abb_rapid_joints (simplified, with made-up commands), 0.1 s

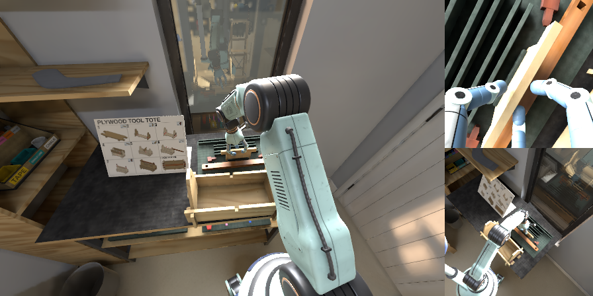R joints 4 38 87 -18 53 -159, 543 -104 94, -5 -25 -97, -97 24 -1, 35, tips 0 -26 146, 22 13 146, -22 13 146. Torso joints 302. Base. Camera 45 180 696, 65 -25 -72, -37 -93 0
MoveAbsJ [4.2,38.1,86.6,-17.8,52.9,-158.9], v10, fine, tool0;
g_MoveTo 35.2;
Set_thumb [0.0,-25.8,146.5];
Set_index [22.3,13.0,146.2];
Set_middle [-21.7,12.8,146.2];
Set_torso [302.2];
Set_base [0.0,0.0,0.0];

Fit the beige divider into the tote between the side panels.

MoveAbsJ [4.4,38.7,87.1,-18.1,51.6,-158.6], v80, fine, tool0;
g_MoveTo 35.4;
Set_thumb [0.0,-25.7,146.4];
Set_index [21.8,13.3,146.2];
Set_middle [-22.1,12.9,146.3];
Set_base [-0.1,0.0,0.0];
